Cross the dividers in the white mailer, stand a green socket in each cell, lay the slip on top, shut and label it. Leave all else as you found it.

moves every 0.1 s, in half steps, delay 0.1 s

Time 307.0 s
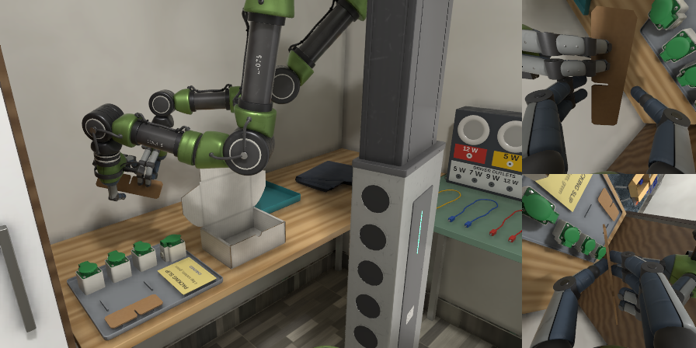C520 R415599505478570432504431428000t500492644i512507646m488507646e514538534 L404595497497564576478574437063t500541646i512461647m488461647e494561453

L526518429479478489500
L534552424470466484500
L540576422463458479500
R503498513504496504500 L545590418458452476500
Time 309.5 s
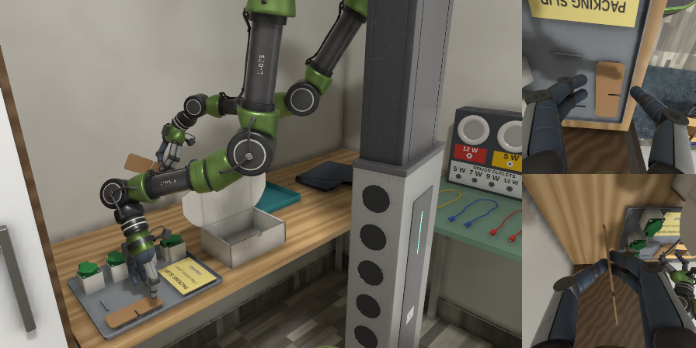C520 R415605551468585459576498435000t500492644i512507646m488507646e531550545 L425649449499600502566502425059t500539646i512462646m488462647e494561453

L501548501500500500500t500500499
L503538500t500501500m500499500
L501528501t500496500i500504500m500504500
L503518500t500495500i500505500m500505500
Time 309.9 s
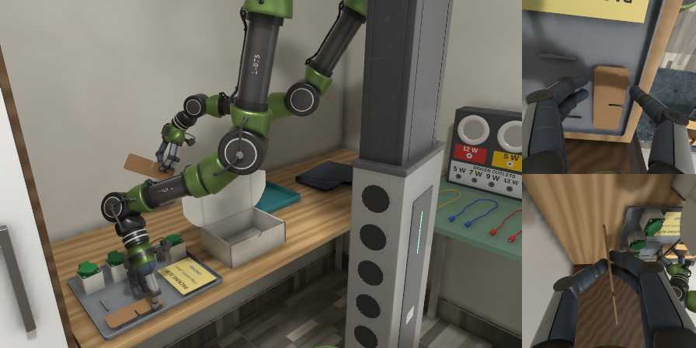C520 R415605551468585459576498435000t500492644i512507646m488507646e531550545 L425656449499600502566502425058t500538645i512463646m488463647e490560453

Lt500495500i500505500
Lt500499500i500505500m500505500
Li500505500m500505500
Rt500513494i500488494m500487494 Lt500497500i500501500m500502500
